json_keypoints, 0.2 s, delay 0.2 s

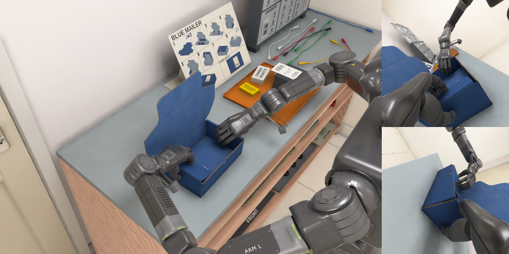R 484 -44 23, 51 17 -84, 6 97 23, 9, tips 12 44 124, 21 66 124, 4 70 124, -13 73 122, -27 77 109. L 493 190 70, 0 -37 -93, 0 93 -37, 46, tips 15 -15 124, 21 -74 125, 4 -78 125, -12 -74 121, -28 -77 109. Base. Camera 28 738 952, 45 -56 -69, -78 -63 0
{"right": {"points": [423.3, -64.4, 124.6, 483.6, -57.9, 20.1, 485.3, -30.0, 26.7], "thumb": [12.5, 44.2, 123.6], "index": [21.2, 66.2, 124.0], "middle": [4.2, 69.6, 123.8], "ring": [-12.7, 72.6, 121.8], "little": [-26.7, 77.0, 108.7]}, "left": {"points": [492.8, 234.3, 181.7, 492.8, 220.4, 58.1, 493.0, 159.1, 82.6], "thumb": [15.2, -15.0, 124.4], "index": [20.8, -74.5, 125.1], "middle": [3.7, -77.5, 125.1], "ring": [-12.1, -74.5, 121.3], "little": [-27.9, -77.3, 109.4]}, "base": [0.0, 0.0, 0.000]}

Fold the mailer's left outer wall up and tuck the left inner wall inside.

{"right": {"points": [423.7, -65.1, 123.5, 483.3, -74.6, 15.2, 487.0, -14.2, 29.9], "thumb": [13.9, 21.6, 123.7], "index": [21.2, 83.1, 125.0], "middle": [4.2, 81.9, 124.9], "ring": [-12.7, 82.9, 121.8], "little": [-27.1, 84.4, 108.7]}, "left": {"points": [493.2, 197.1, 159.7, 492.8, 211.7, 38.7, 492.9, 168.1, 41.3], "thumb": [15.0, -23.6, 123.5], "index": [20.8, -70.2, 125.1], "middle": [3.9, -76.0, 125.2], "ring": [-12.1, -71.9, 121.3], "little": [-28.0, -73.8, 109.4]}, "base": [0.1, -0.1, 0.000]}
